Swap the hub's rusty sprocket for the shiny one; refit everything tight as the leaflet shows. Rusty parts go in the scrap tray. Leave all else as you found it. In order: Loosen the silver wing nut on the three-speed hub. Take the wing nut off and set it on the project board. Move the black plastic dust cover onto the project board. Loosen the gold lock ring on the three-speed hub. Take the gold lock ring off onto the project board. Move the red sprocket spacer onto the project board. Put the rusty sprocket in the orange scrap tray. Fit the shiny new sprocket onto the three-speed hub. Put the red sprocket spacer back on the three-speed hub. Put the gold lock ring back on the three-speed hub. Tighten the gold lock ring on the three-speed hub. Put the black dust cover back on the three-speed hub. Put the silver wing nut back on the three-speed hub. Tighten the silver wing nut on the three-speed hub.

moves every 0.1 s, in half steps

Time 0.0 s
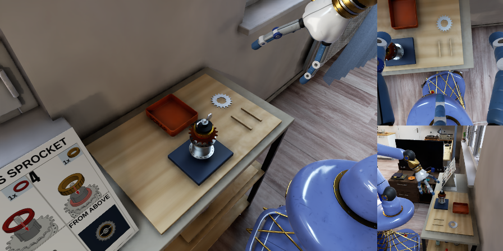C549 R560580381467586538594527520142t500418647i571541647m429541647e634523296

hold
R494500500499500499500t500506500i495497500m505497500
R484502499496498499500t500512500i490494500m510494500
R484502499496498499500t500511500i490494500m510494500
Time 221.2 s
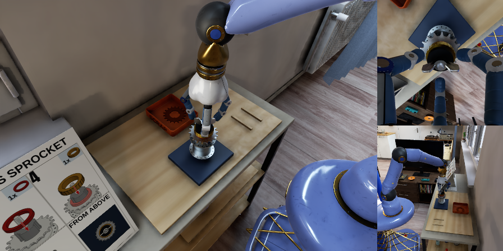C549 R513616357500600500584500445053t500466647i530518646m470518647e589525346

R500500500500506500500t500505500i496498500m504498500
R500500500500504500500t500505500i496498500m504498500
R501498499500504500500t500505500i496497500m504498500
R500498500500506500500t500505500i496497500m504497500
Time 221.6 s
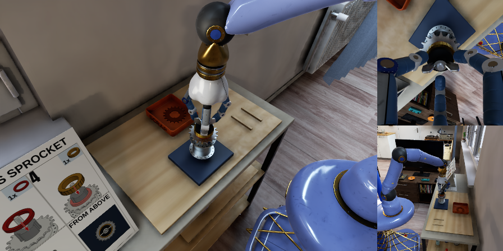C549 R513616357500600500581500442042t500473647i526515646m474515646e589525346

R500500500500506500500t500505500i496497500m504497500
R500500500500508500500t500505500i496498500m504497500
R500500500500514500500t500505500i496498500m504498500
R500500500500522500500t500505500i496498500m504498500
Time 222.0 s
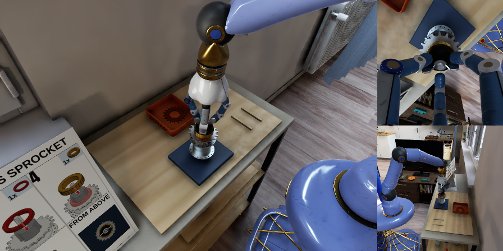C549 R513616357500600500577500436031t500479647i522512647m479512647e589525346

R500500500499552499500t500505500i496498500m504498500
R500500500499586499500t500505500i495498500m504498500
R499500499500600500500t500505500i494498500m504498500
R500500497500602500500t500500499i493498499m504498500
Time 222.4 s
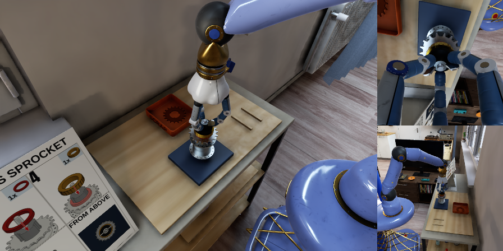C549 R513616357500600500532500405022t500484647i520509648m483510647e588525343

R500500497499602499500t500499500i492498499m504497500
R499500499499604499500i492498499m504497500
R499500499500604500500i492498499m501500500
R500500500499602501500i491498499m500501500
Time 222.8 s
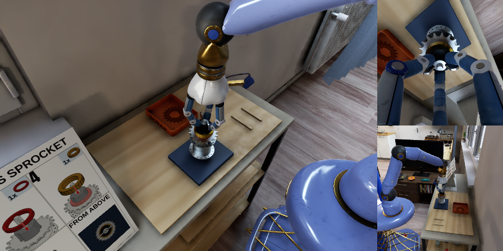C549 R513616357500600500456500410019t500482647i517507648m486508647e587524340

R499500501497602500500i491498498m500501499
R499500501499604499500i491498498
R499500501499602499500i490498498
R499500501500602500500t500502499i494501498m502499499
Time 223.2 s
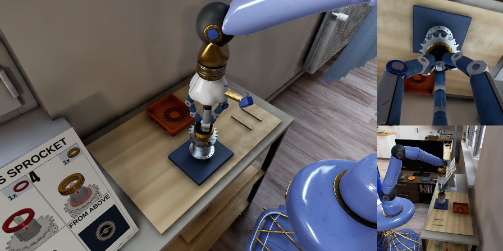C549 R514616357500600500406500467017t500483647i514504649m484509647e587524337

R499500501500604500500t500506497i489498495m507496497
R499502501499604499500t500510495i484495491m512493494
R500500503499602499500t500512495i481493490m515492492
R500500503500602500500i482494490
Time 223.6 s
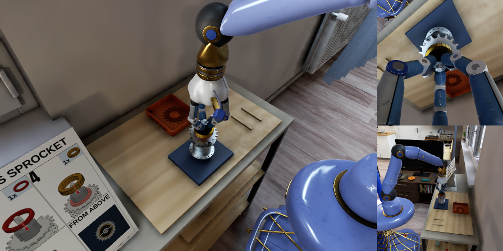C549 R513616357500600500410500543014t500485646i513502647m486509646e586524335

R500500503500602500500t500510496i482496491m514491492
R500498503500602500500
R500500503500604500500
R501500501500604500500i482497491
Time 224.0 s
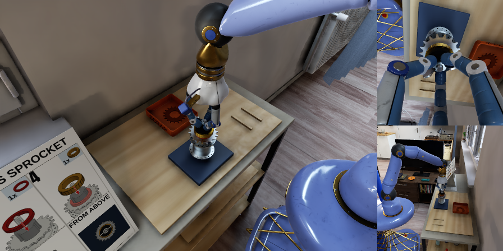C549 R513616357500600500466500594013t500486646i513502647m486509646e585523333

R501500501499602499500
R501500501497602500500
R503500500500602500500
R503500500500600500500
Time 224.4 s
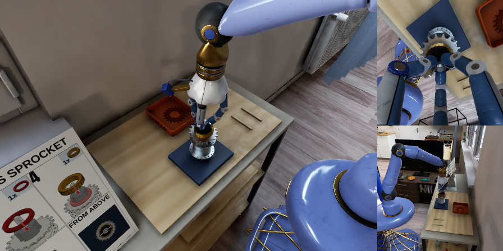C549 R513616357500600500541500591013t500486646i513502647m487510646e584523331

R503500500499584499500i481498491m513489492
R503500500499566499500
R503500500500556500500t500508496i480500491m513488492
R503500500500556500500
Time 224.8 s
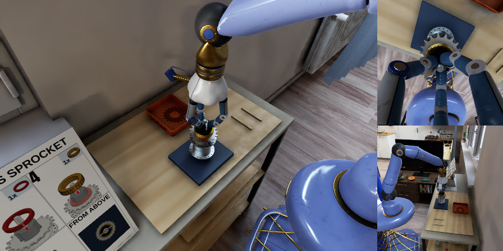C549 R513616357500600500582500557013t500486646i513501647m487510646e584523329

R501500499500556500500
R503500497500556500500i480502492m512488492
R503500497499556501500
R501500499499552501500
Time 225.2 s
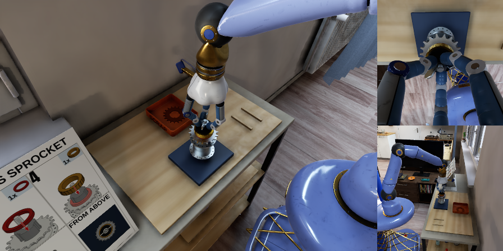C549 R513616357500600500598500518013t500487646i513501647m487510646e583523328

R501500499500532500500i479504492m512486492
hold
R501500496
R501500496500502500500m512484491
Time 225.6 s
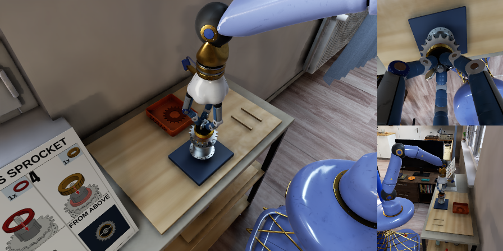C549 R513616357500600500600500504013t500487646i513500647m486511647e583523328

hold
R501500496500502500500
R501500496500512500500
R501500496500526500500
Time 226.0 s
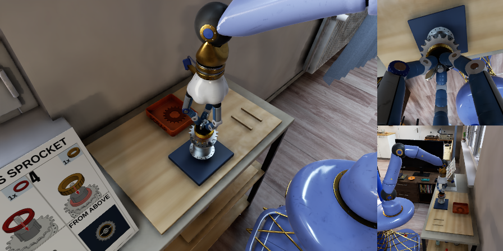C549 R513616357500600500600500498013t500487646i513500646m486511647e583524328

R501500496500540500500m512483490
R501500496499546501500
R501500496499532501500
R500500494500514500500
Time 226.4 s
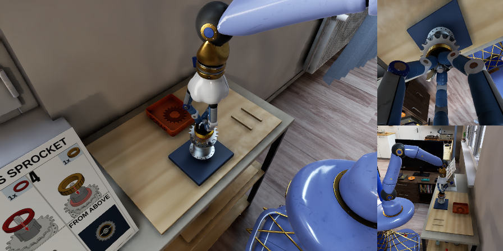C549 R513616358500600499596500474014t500487646i513497646m486512647e583524327

R500500494
hold
hold
R500500494501506501500
R500500494501508501500t500505497i485503495m511490493e497500483
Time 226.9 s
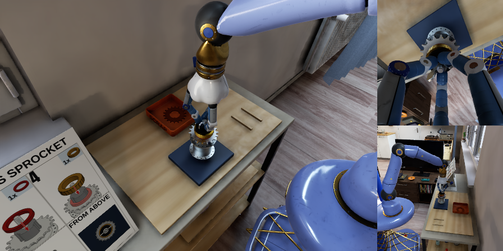C549 R513616358500600500596500472014t500487646i513497646m486512647e583524327

Rt500502499i495501499m503495498
R501500493501500499500t500499500i500501500m499499500
R501500496500496500500t500499500i500502500m498500500
R501500496500494500500t500498500i500503500m497500500
